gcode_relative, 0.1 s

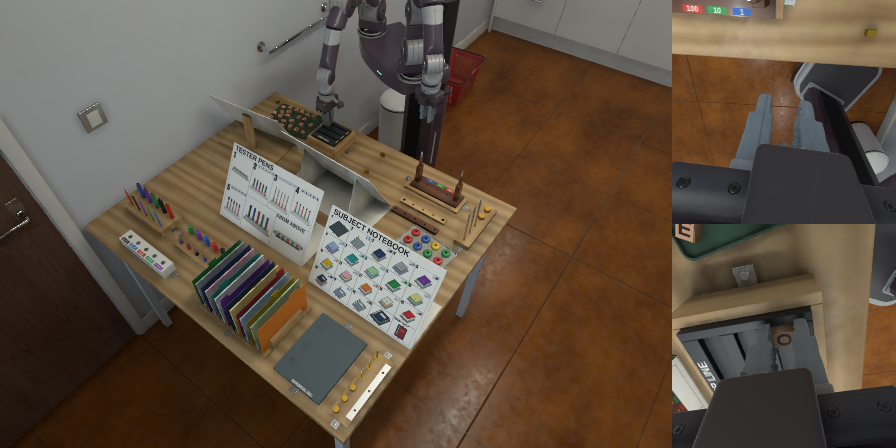R 396 72 83, 0 1 -100, -89 -46 0, 19. L 138 431 269, -1 0 -100, 35 -94 -1, 23. Base. Camera 1013 1646 1420, -24 -59 -77, -91 41 -3

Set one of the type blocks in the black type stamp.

T1 G91 G1 X0.7 Y0.4 Z0.0 A0.0 B0.0 C0.0 S34.1
